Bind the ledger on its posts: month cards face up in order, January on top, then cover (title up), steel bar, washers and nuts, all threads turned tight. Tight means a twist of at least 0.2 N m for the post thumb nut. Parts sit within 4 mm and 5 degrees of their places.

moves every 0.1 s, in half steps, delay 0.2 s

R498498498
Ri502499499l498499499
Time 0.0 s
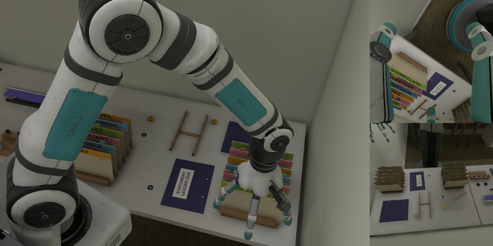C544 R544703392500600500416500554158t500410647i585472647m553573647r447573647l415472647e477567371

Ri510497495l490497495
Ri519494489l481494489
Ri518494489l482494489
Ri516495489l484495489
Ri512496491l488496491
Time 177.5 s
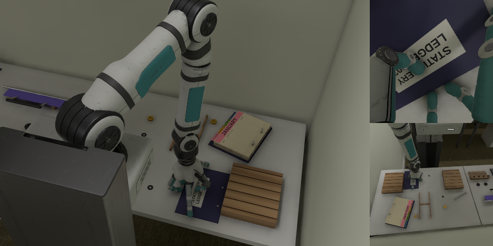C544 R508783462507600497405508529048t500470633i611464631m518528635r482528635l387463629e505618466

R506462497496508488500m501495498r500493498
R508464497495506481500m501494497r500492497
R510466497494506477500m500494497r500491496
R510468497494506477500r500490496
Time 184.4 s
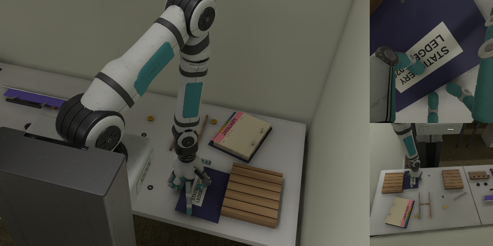C544 R508777461512599495406513532049t500470633i611464631m519527634r483529635l387463629e502613465

R510468497494506477500m500493497r499490497
R509474495500510476500r499489497
R509482493510512474500m499494497r498489497
R509486493514514474500r498489497
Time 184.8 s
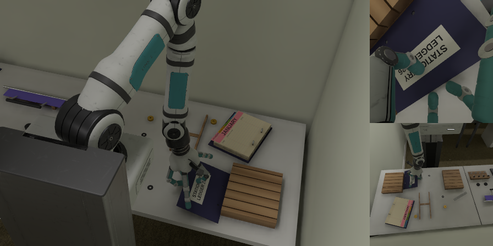C544 R509770461527596491411528536046t500470633i611464631m519524633r483528633l387463629e494608469

R511488494514516476500i502499498m499497499r498488497
R511488494513518476500
R511490494511516476500m499501502r498488499
R513494494509502480500m500503502
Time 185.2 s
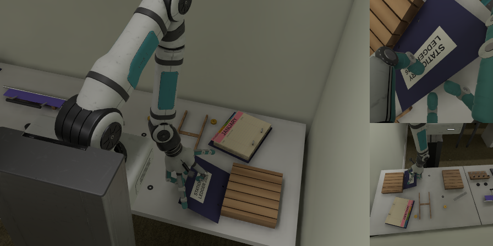C544 R509767461543590497422539549042t500470633i612464630m518520631r483525630l387463629e489609472

R515498492508488485500m500504502
R515502492508482487500m500503501r498494503
R517502491510480488500r498496504
R517502491510480488500i499501501r498497506
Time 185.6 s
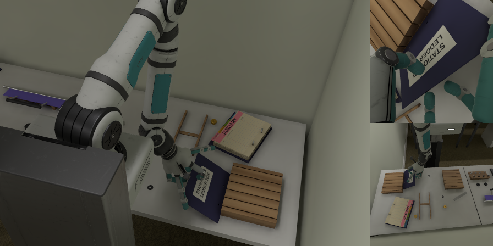C544 R511765461553584507423545546041t500470633i613463629m518523633r481519628l387463629e488613475

R517502493510480488500r498498506
R517504495510482486500r500501507
R518504497510482486500i498501502r501502507
R514502500500486486500r502503507
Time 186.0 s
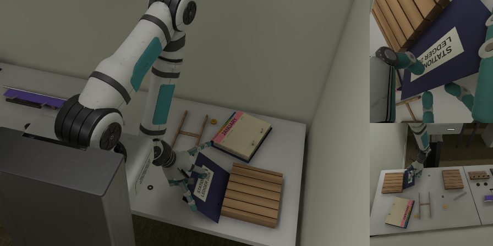C544 R512764460558578523420548537043t500470633i611464631m517524633r479519629l387463629e495619474

R514500502487490484500i503499497r500501507
R513498504483490482500r501501506
R513498504481490483500i503499497r501501506
R510498502481488483500i503499497r502501502
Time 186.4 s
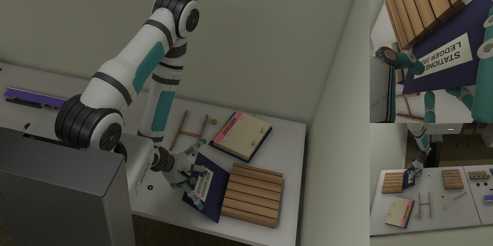C544 R513763461563573526423559525044t500470633i611464631m517524633r480522635l387463629e494623477

R502494502483488482500r503501499
R502492498492494485500r502501498
R505492495500502490500r501501497
R509492495503504493500r500500497
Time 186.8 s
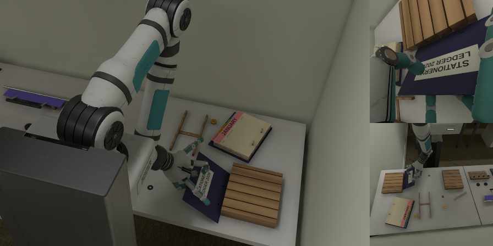C544 R515762461570567523429570512044t500470633i612464630m518524633r482524636l387463629e489626481

R511494494503504493500r500500497
R507496495
hold
R500498498502500500500
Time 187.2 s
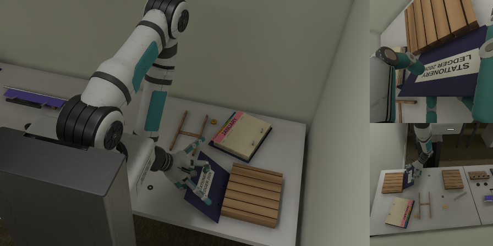C544 R516761460574564522433572515044t500470633i612464630m517524633r483524633l387463629e489627481

hold
hold
R500502498t500503500i501499499m499498500r501498500
R498504498t500506500m497496500r503496500
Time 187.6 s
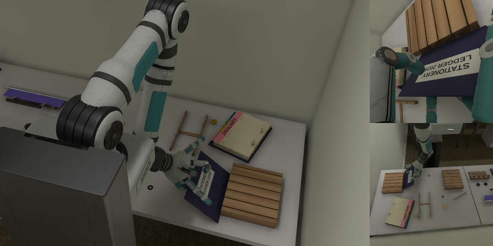C544 R516761460574564523433572515044t500470633i612464630m517524633r483524633l387463629e489627481

R496504501t500506500m497496500r503496500
R496504501t500505500m497496500r503495500
R496504499t500504500m497496500r503495500
R496504499t500504500m497496500r503495500
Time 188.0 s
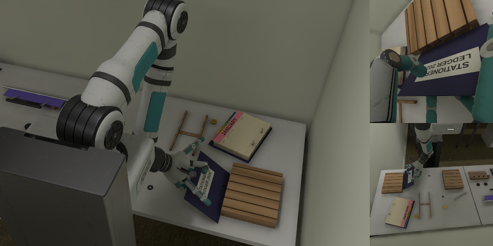C544 R516762461574564523433572515034t500476633i613463629m515520633r485521633l387463629e487629482

R498502498t500504500m497496500r504495499
R498502498t500504500m497496500r504495499
R498504498t500504500m497496500r504495499
R496504499t500505500m497496500r503496500
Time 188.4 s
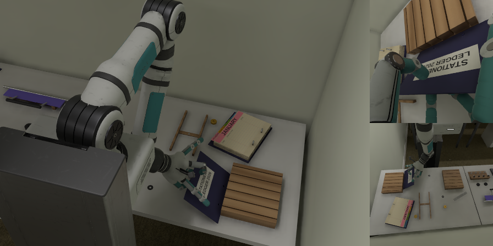C544 R515763461574564523433572515023t500481633i613463629m512516633r489515633l387463629e486630483

R496504499t500505500m497495500r503496500
Rt500505500m497495500r503496500
R498502498t500505500m497495499r503495499
Rt500505500m496495499r503495499
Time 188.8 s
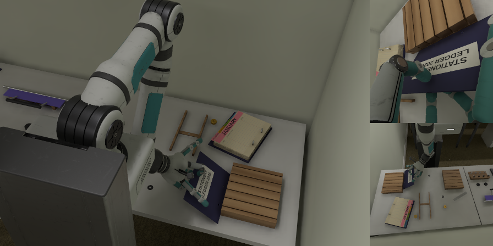C544 R514764461574564523433572515011t500487633i613463629m508511633r492511633l387463629e485631484

Rt500505500m496496499r503495499
R502496500t500505500m496496500r504496500
R502492500t500504497m497497497r503497497l501500501
R502488500t500511489i497501503m492491489r508491489l505502504
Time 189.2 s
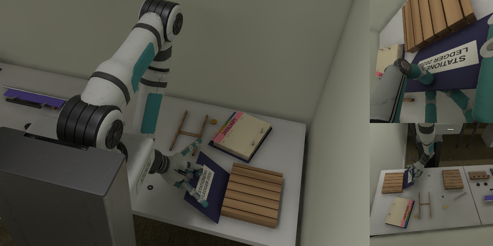C544 R514764461574564523433572515003t500492634i613463629m507508634r493508634l387463629e485631484

R501476504t500517480i494502505m488486481r512486481l506502505
R500464512t500519480i493503507m487485481r513485481l506502505
R504458526i494502505m487484481r513484481l506502505
R508458541i494502505l506502505
